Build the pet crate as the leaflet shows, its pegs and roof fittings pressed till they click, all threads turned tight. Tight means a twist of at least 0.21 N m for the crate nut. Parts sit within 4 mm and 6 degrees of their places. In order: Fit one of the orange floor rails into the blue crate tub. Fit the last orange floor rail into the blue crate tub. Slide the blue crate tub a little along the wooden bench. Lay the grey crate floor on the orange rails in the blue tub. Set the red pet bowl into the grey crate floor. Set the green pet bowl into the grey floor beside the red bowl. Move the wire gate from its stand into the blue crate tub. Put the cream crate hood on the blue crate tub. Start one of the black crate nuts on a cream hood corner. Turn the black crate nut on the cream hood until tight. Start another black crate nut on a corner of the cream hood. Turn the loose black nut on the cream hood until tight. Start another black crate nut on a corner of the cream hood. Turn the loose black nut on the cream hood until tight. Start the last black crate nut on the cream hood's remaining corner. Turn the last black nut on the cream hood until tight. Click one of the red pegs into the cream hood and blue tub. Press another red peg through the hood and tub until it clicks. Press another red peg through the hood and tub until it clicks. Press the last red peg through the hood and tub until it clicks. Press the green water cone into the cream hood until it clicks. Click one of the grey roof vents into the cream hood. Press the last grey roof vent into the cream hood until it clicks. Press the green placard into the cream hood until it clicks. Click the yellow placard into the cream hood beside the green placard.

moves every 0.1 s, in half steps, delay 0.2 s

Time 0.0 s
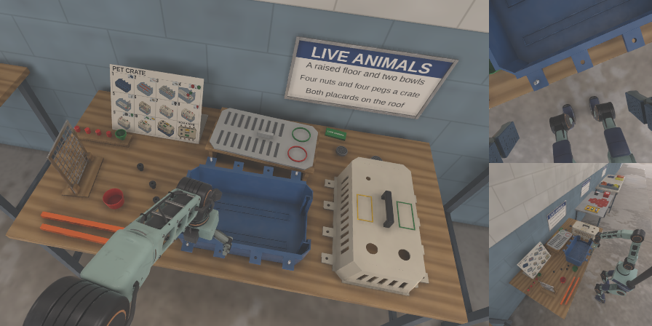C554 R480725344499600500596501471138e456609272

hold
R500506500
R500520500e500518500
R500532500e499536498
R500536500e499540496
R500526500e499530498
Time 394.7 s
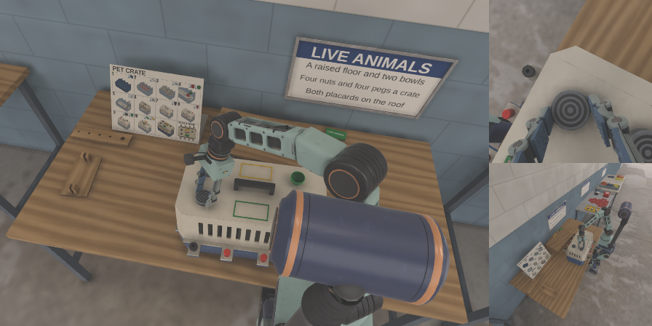C554 R481721383476596484442499581052e560623340

hold
R500496498502500500515
hold
R500498500
hold
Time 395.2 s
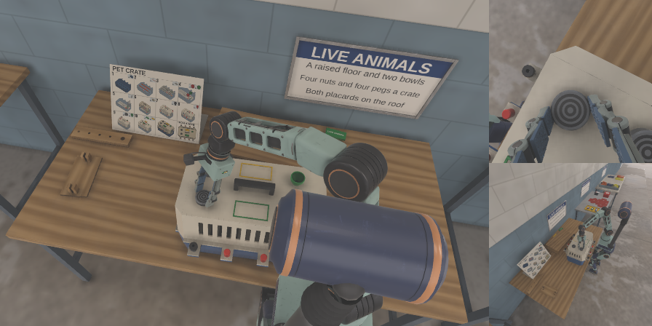C554 R481720383476596484442499581060e560622340

hold
hold
R500478500500502500500
R505454503500506498500
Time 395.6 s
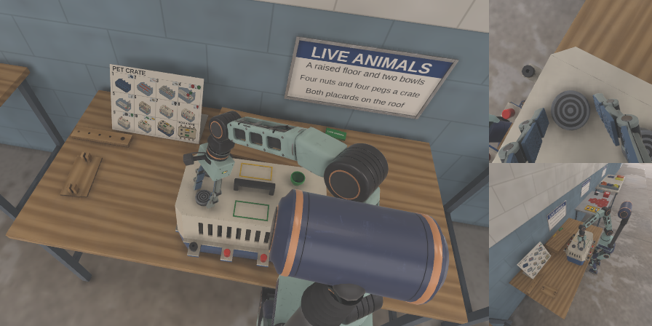C554 R481720383477596485442499581067e560622340

R517438515501514496500
R534436530500524492500
R552444547500532492500
R564456559502536491500
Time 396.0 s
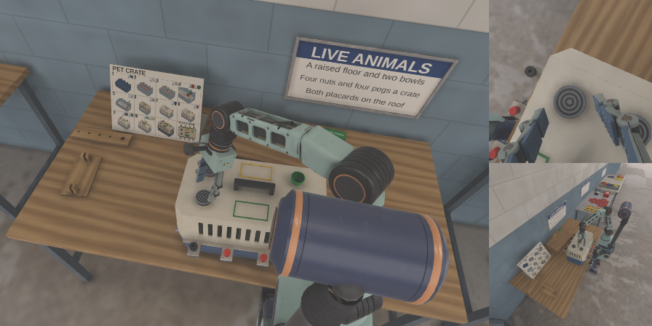C554 R485708386478597488451500587067e562620336

R574472567504536491500
R575486569504536491506
R577498569502536491500
R577504571504536491510
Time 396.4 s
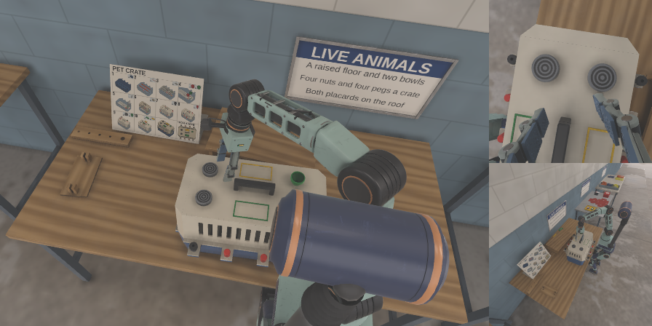C554 R500701400482598495476500597068e565619334

R579510570505536493500
R576514567505536495505
R576516567507536495500
R576518567507536495504
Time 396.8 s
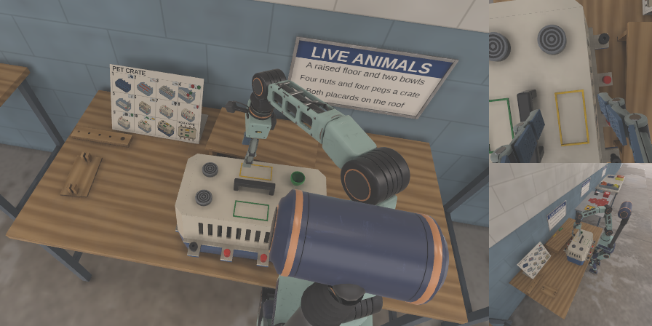C554 R517703416487599502504498600083e567620337

R577520569507536497500
R575520569507536497505
R574522567507536497500
R576524567510536498505
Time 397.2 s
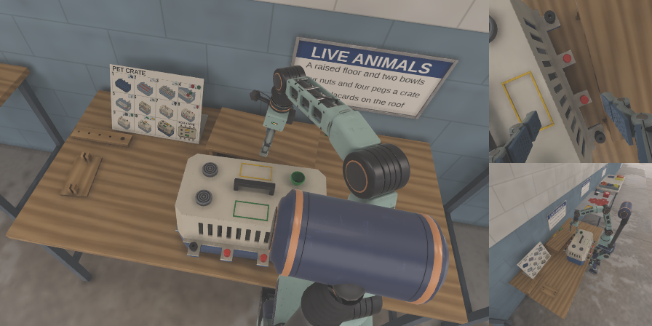C554 R534707431491599510532493595093e569622342

R576526567510536500500
R576526565510536500504
R574528565510536500500
R572528565510536500505
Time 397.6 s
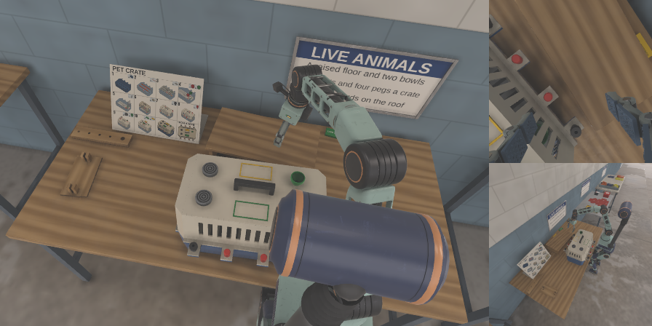C554 R551713446496598518557487582102e571625349

R573532563511536502500
R575534563511534502505
R573536561513534504500
R571540561513534504505e503528536
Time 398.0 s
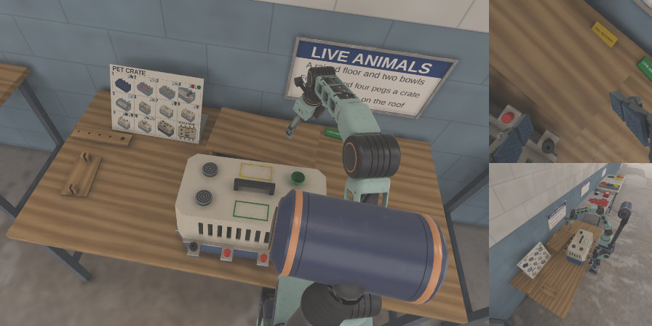C554 R568720460501597525577483562112e573630357

R573544561513536504500
R569546560513534506503
R570550558513534506500
R568554554514534508500
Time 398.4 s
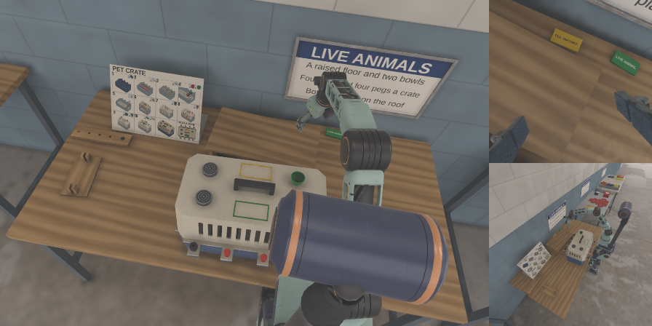C554 R583730473505594533591482538120e575638366

R568556554516534507500
R567558552516534507500
R567560550516532509500
R565562550516532509500
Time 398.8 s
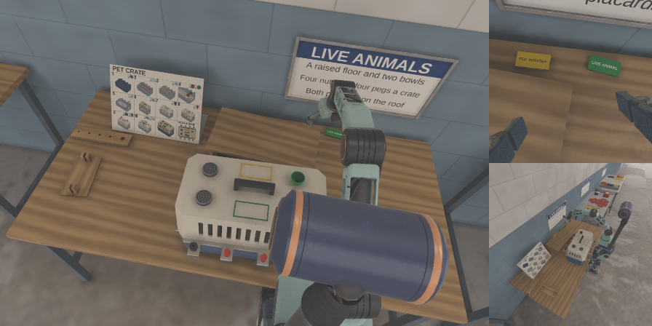C554 R599742485510591540598485511120e578648376

R565562550516532509500
R563562549516532511500
R557558544516528511500
R550552539514524509500
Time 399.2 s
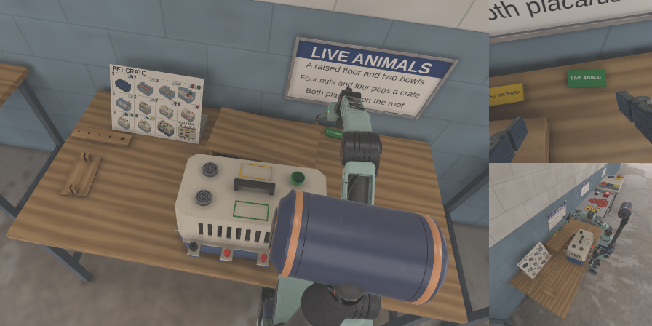C554 R614756496514587547599493485120e584661384

R536538530509518506500
R522524520507512505500
R510510508
R502504502502502500500
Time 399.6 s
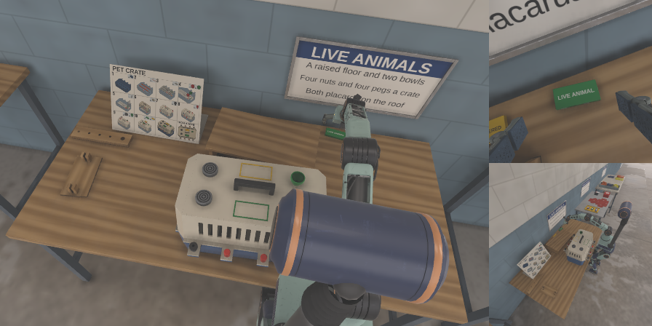C554 R622764503516584551595500470120e588672389

hold
hold
hold
R500500500 B504496502
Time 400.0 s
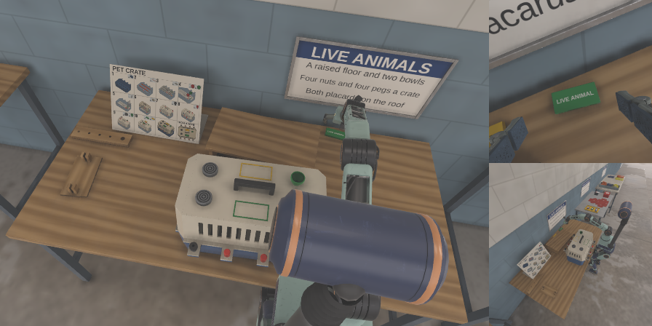C554 R623765503516584552595500469120e588672389

B509492504
B510491504
B505494502
hold
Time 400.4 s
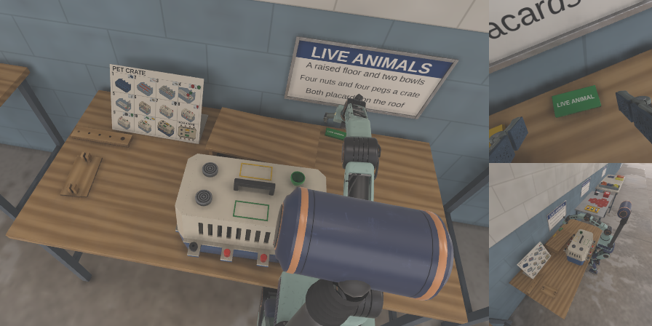C554 R624765506516584552595500470120e590672392

hold
hold
hold
hold
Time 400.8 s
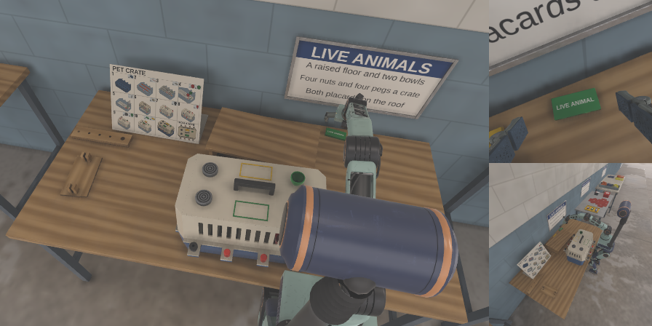C554 R624765506516584552595500470120e590672392

R500518498
R500540498
R502560498
R502568500
R503566506
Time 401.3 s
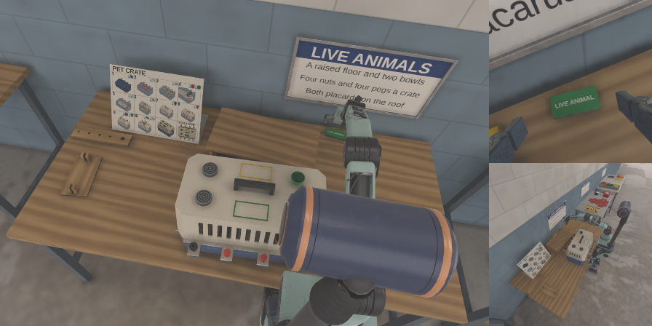C554 R624771506516584552595500470120e591676393

R505558513
R508548519
R508542523
R506532521
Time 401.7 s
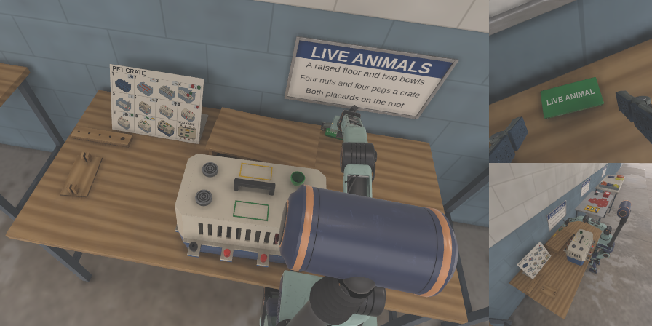C554 R625785507516584552595500470120e593688396

R505522513
R503510506
hold
hold
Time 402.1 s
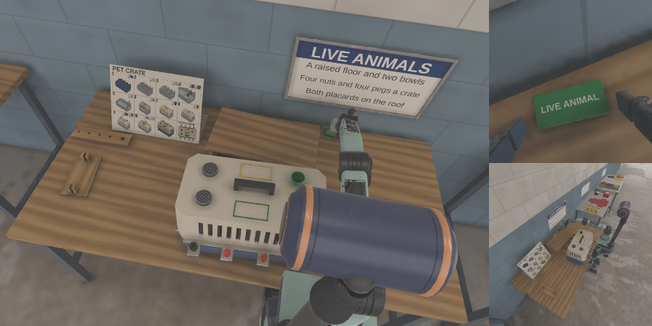C554 R626791511516584552595500470120e594698397

hold
R498500502500500500468
hold
R500500500
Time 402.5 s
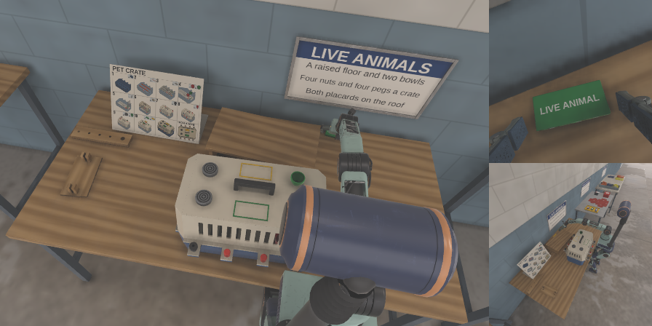C554 R626791511516584552595500470120e594698397

hold
hold
hold
hold
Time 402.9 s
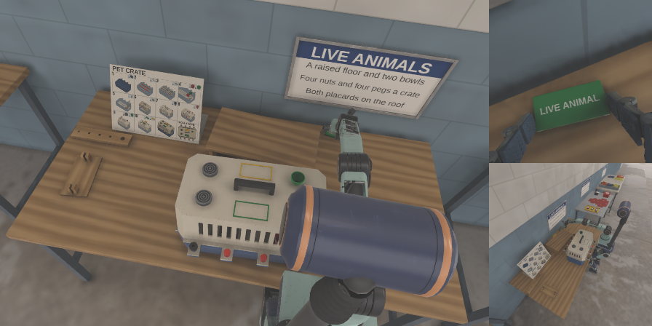C554 R626791511516584552595500470099e594698397

hold
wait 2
R502478498
R505454493
R514434475
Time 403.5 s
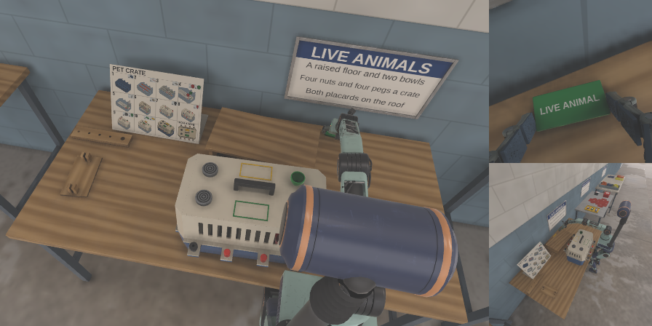C554 R626791511516584552595500470098e594696397

R526430454
R533430437500498500500
R533436425498496502500
R531446415498496502500
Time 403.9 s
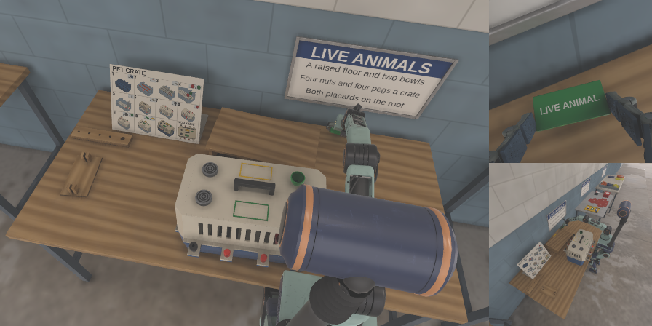C554 R630776504516583553595500470098e596674392

R532452411498496500500
R532458409498496500500
R533460406498494500500
R533462406
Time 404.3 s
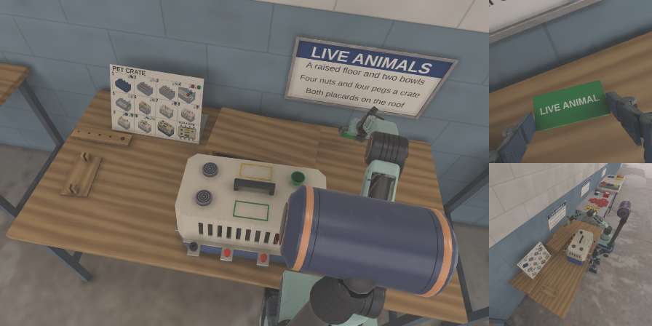C554 R637764485514583553596500473098e604653379

R533464406498496500500
R533466404498496500500
R533466402498494502500
R533464404498494502500
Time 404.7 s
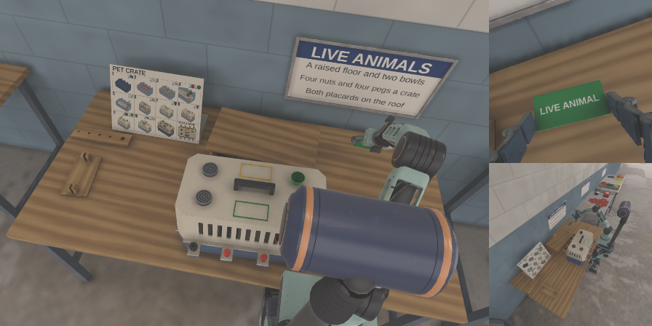C554 R644755465513583554597500477098e612639362

R533466404
R531468403498496500500
R531466403498494500500
R531466403
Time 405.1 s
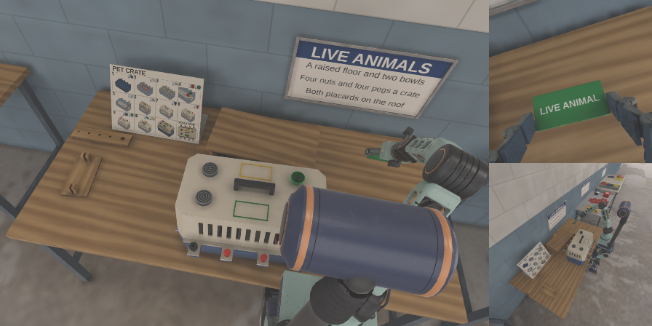C554 R651748443511584554598500480098e618630342

R531468403498496502500
R531466403
R531466403500496502500
R528466401500494502500
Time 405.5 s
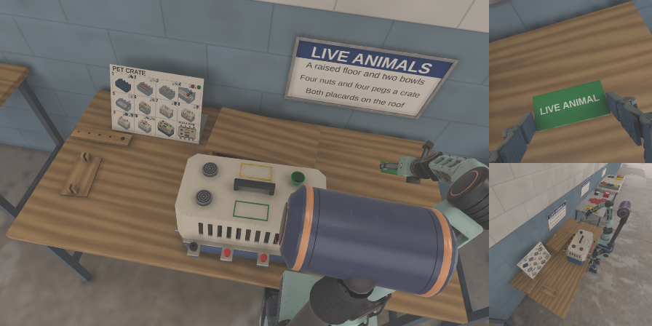C554 R658740422509584554599500483098e619623323

R528466401500494502500e464480439
R527466403500496500500e455480455
R527464403500496500500
R528464401
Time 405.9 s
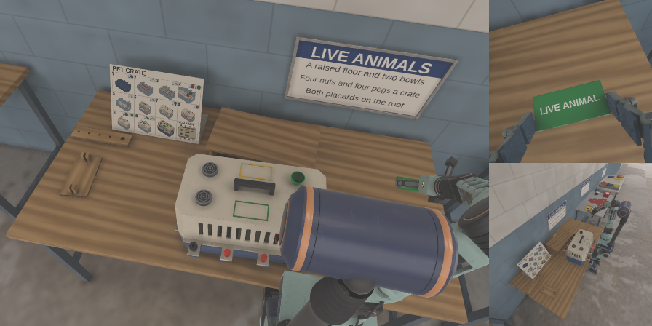C554 R664732400507584554599500487098e611619309

R528464401
R527464403498500502500
R527464403
R528464401
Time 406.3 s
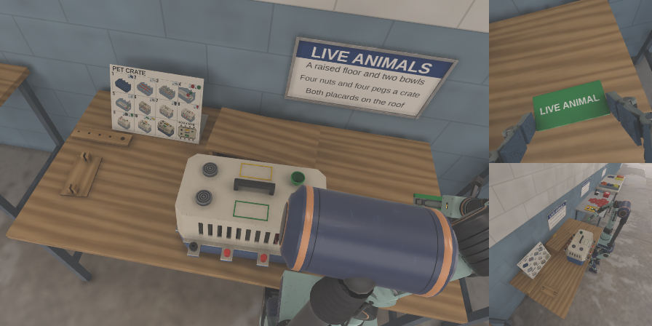C554 R669725378506583555599500488098e600616305

R526464402
R526466408
R525470416
R519478437
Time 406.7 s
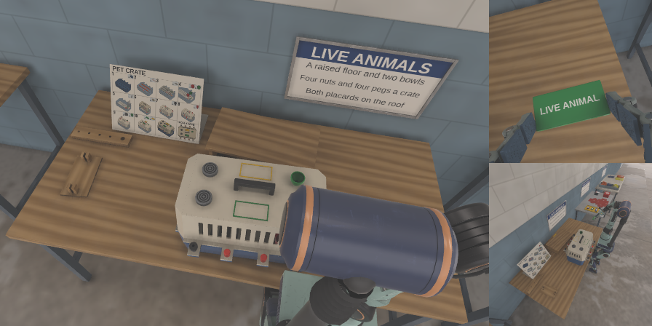C554 R675717357506584554599500488098e595615305

R511486461
R507494480
R503498493
hold
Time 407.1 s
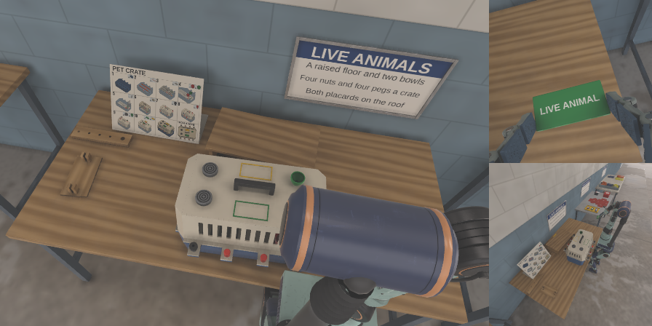C554 R678713345506584554599501488098e595615303

hold
hold
B500502500
B500504500
B500507500
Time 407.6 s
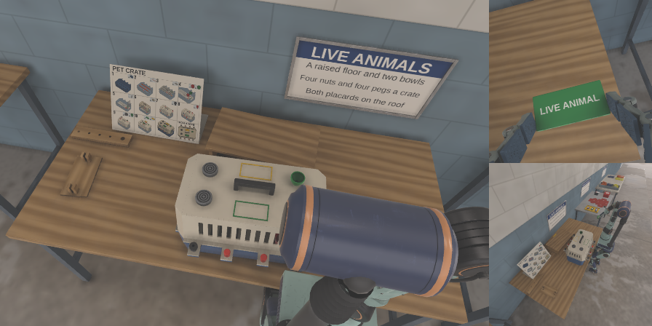C554 R678713344506584554599501488098e595615303

B500509500
B500511500
B500512500
B500514500
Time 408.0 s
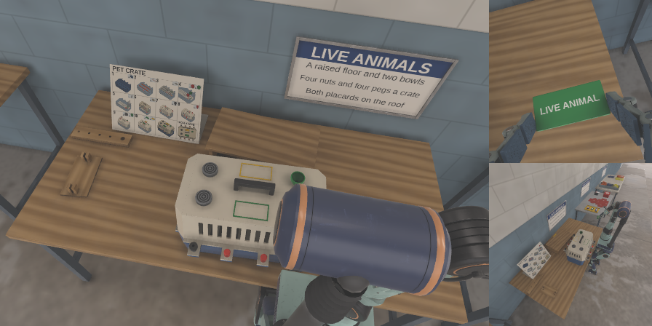C554 R675713345506584554599501488098e591615304

B499517500
B499519500
B500520500
B500522500
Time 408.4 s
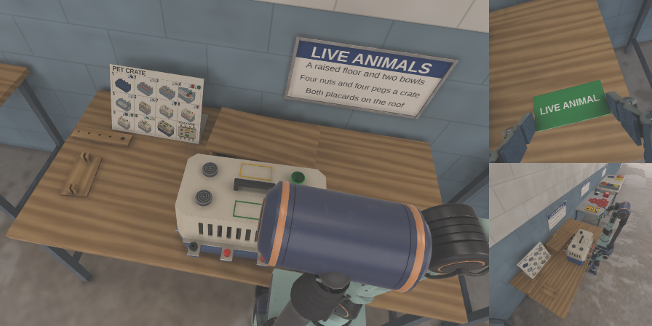C554 R668713346506584554599501488098e584615305

B500524500
B500526500
B499528500
B499529500
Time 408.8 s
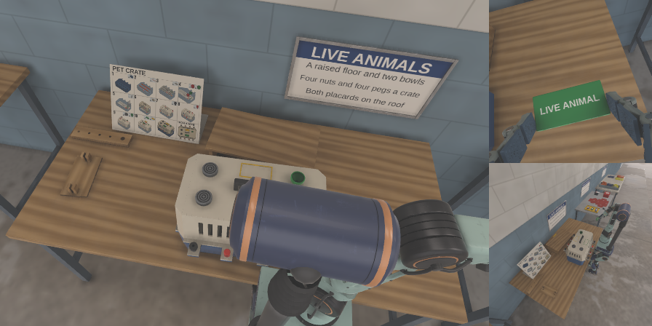C554 R658713347506584554599501488098e574615307

B500530500
B500531500
B499532500
B499534500
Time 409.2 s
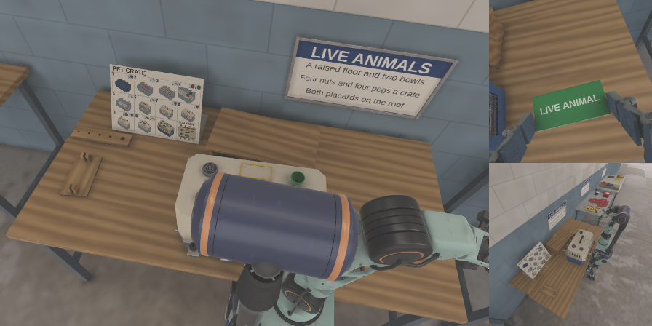C554 R645713350506584554599501488098e561615309

B500535500
B500536500
B499537500
B499538500
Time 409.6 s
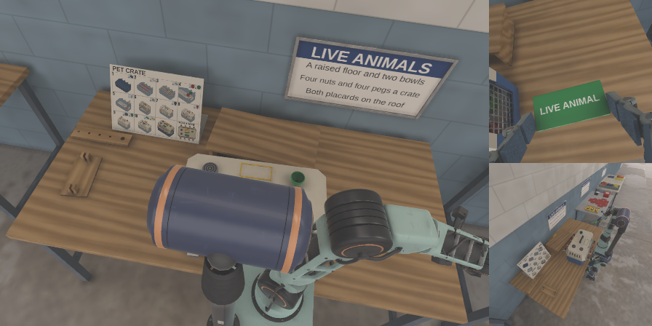C554 R630713352506584554599501488098e545615311

B500538500
B500539500
B499540500
B499540500
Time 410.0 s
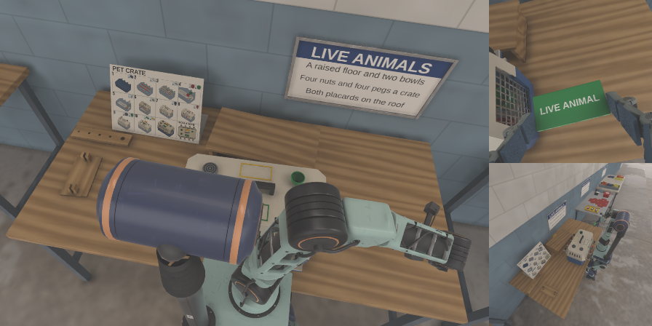C554 R614713354506584554599501488098e529615314

B500540500
B500540500
B499539500
B499539500
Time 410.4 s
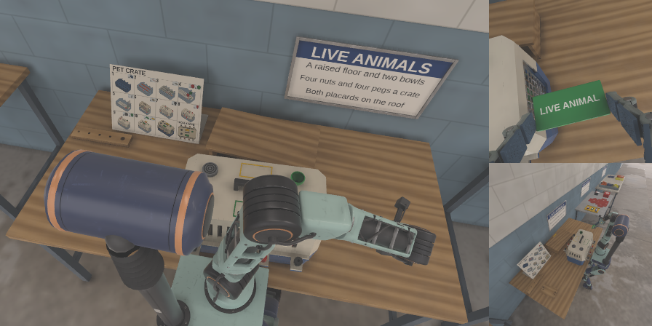C554 R596713357506584554599501488098e511615316

B499539500
B500539500
B500539500
B500538500
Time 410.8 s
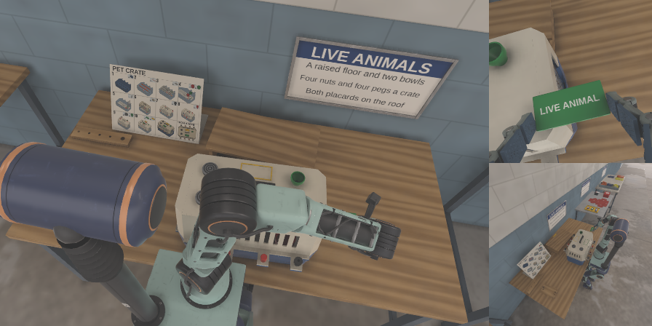C554 R579713360506584554599501488098e494615319

B499537500
B499536500
B499535500
B500534500
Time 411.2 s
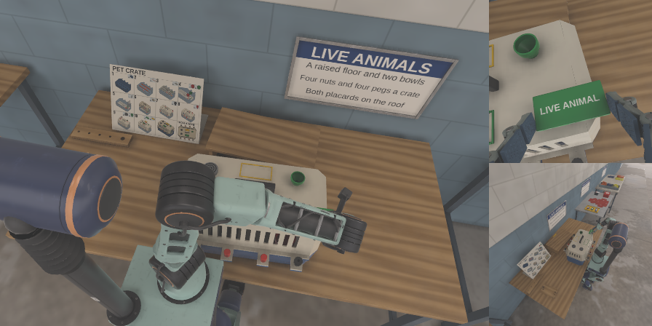C554 R562713362506584554599501488098e477615321

B500533500
B500532500
B499530500
B499529500
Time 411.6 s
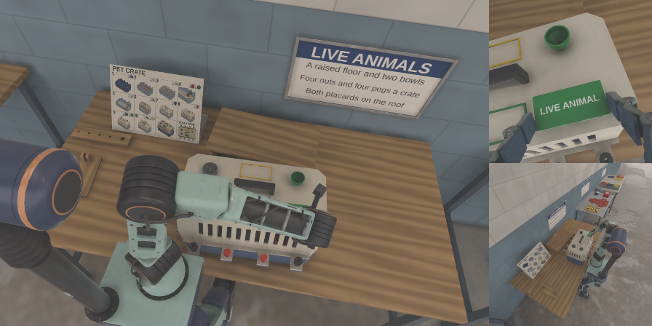C554 R547713365506584554599501488098e463615324

B500527500
B500525500
B500524500
B499523500
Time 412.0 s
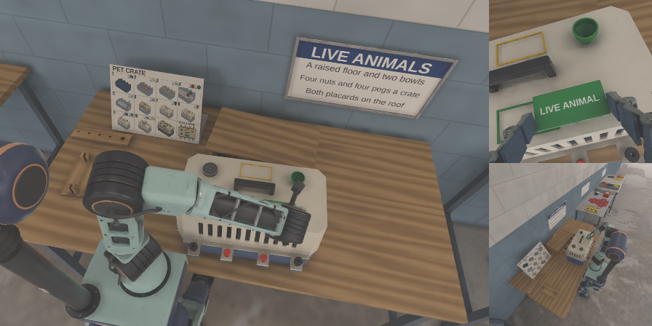C554 R535713366506584554599501488098e451615326

B499520500
B500518500
B500517500
B500515500
